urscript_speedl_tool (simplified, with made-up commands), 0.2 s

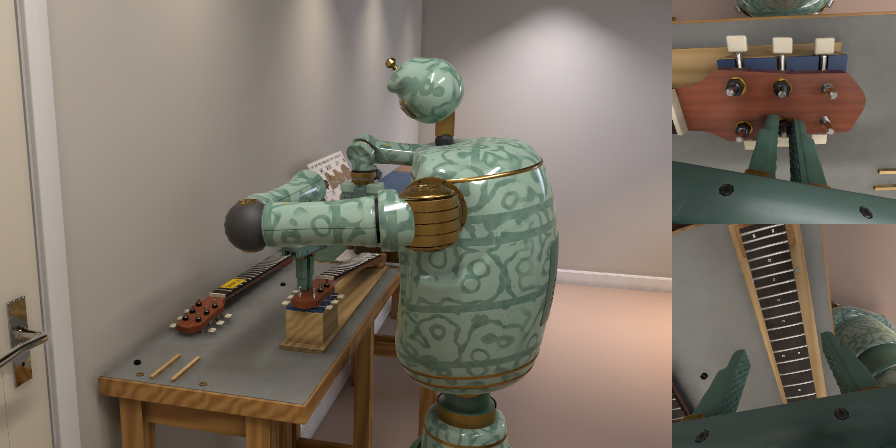R 77 444 1963, 0 100 0, 96 0 -27, 70. L -65 479 1529, 0 100 0, -52 0 -86, 12. Base. Camera 606, 0 22 98, 100 -1 0

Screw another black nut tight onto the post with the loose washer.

right: speedl(in_tool([0.000, 0.000, 0.000, 0.00, 0.00, 0.00]), a=5)
right: rq_move(94)
left: speedl(in_tool([0.000, -0.004, 0.006, 0.01, -0.01, 1.96]), a=5)
left: rq_move(255)
set_base([0.000, 0.000, 0.00])
